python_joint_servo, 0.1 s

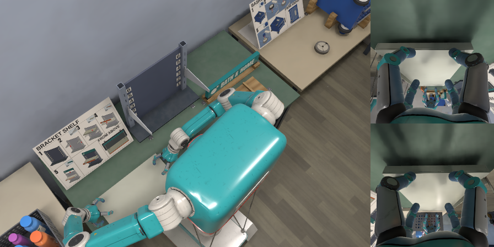R joints 38 18 -78 92 -139 52 132, 299 52 74, 5 49 -87, -63 69 36, 79, tips 0 -46 123, 46 0 123, 0 46 123, -47 0 123. L joints 38 71 -84 79 -51 44 25, 345 413 80, -5 -50 -87, 77 54 -35, 80, tips 0 47 124, 47 0 123, 0 -47 123, -47 0 123. Torso joints 562. Base. Camera -205 453 1788, 31 -34 -89, -73 -69 1
right.servo_j([0.657, 0.311, -1.360, 1.613, -2.419, 0.909, 2.309])
right.gripper.move(0.079)
right.move_thumb(0.000, -0.046, 0.123)
right.move_index(0.046, 0.000, 0.123)
right.move_middle(0.000, 0.046, 0.123)
right.move_ring(-0.047, 0.000, 0.123)
left.servo_j([0.672, 1.242, -1.466, 1.386, -0.898, 0.768, 0.433])
left.gripper.move(0.080)
left.move_thumb(0.000, 0.047, 0.124)
left.move_index(0.047, 0.000, 0.123)
left.move_middle(0.000, -0.047, 0.123)
left.move_ring(-0.047, 0.000, 0.123)
torso.move(0.562)
base.move(0.000, 0.000, 0.000)

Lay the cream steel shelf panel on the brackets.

right.servo_j([0.636, 0.301, -1.373, 1.569, -2.428, 0.866, 2.278])
right.gripper.move(0.080)
right.move_thumb(0.000, -0.047, 0.123)
right.move_index(0.047, 0.000, 0.123)
right.move_middle(0.000, 0.047, 0.123)
left.servo_j([0.642, 1.210, -1.464, 1.356, -0.897, 0.749, 0.410])
